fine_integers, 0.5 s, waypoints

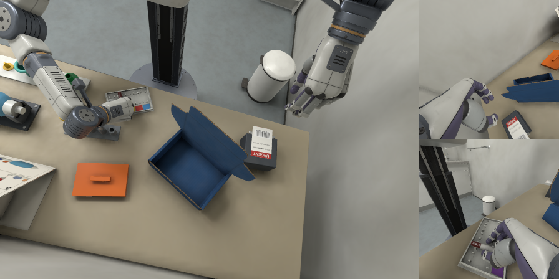R 398 -37 820, -50 -28 -82, -48 87 0, 6, tips 15 32 124, 15 63 126, 7 43 70, -10 40 61, -21 39 56. L 459 424 1215, 0 0 -100, -100 0 0, 30, tips 15 -24 124, 24 -69 125, 7 -70 125, -10 -40 66, -21 -39 60. Camera 745 222 1612, -34 10 -93, -20 96 18
39752,-3695,81993,6354,-24596,2002,558,1513,3241,12425,1520,6254,12557,681,4346,7031,-1001,4016,6097,-2136,3894,5580,45920,42399,121465,-22211,22217,0,2985,1471,-2443,12436,2360,-6905,12525,674,-6951,12518,-968,-4033,6611,-2139,-3928,5961

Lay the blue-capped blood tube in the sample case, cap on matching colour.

39738,-3694,83039,6352,-24595,2002,590,1513,3138,12425,1484,6235,12547,658,4365,7355,-995,4024,6644,-2143,3905,5888,45920,42403,121465,-22208,22220,1,2981,1469,-2480,12386,2370,-6843,12489,628,-6902,12484,-972,-4038,6603,-2094,-3935,5898
